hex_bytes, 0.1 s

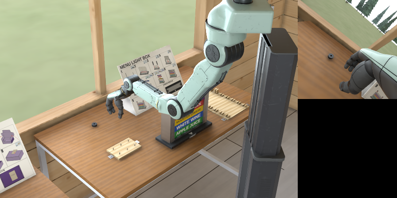R -184 1260 1929, 0 100 0, -68 0 74, 48, tips 20 23 149, 31 89 150, 8 90 150, -13 49 80. Base. Camera 1344, 0 52 85, 100 1 0

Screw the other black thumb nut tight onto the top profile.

7FB8008028008008009648008008008008008008008008008008008008088007FC
